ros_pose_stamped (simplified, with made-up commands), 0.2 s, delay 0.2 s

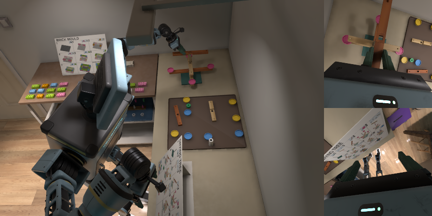R 431 -198 403, 0 0 -100, 0 -100 0, 110. L 196 807 252, 48 21 -85, 39 -92 -1, 25. Base. Camera 727 -471 1274, -35 56 -75, 91 39 -12
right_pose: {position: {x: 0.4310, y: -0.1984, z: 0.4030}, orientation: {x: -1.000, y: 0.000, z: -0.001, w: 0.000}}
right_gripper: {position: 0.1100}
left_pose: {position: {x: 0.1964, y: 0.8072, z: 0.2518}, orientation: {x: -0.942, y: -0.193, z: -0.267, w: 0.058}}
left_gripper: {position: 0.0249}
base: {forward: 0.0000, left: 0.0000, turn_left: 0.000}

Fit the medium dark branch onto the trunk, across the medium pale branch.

right_pose: {position: {x: 0.4309, y: -0.1988, z: 0.4031}, orientation: {x: -1.000, y: 0.000, z: -0.001, w: 0.000}}
left_pose: {position: {x: 0.1924, y: 0.8130, z: 0.2384}, orientation: {x: -0.942, y: -0.197, z: -0.267, w: 0.059}}
left_gripper: {position: 0.0170}
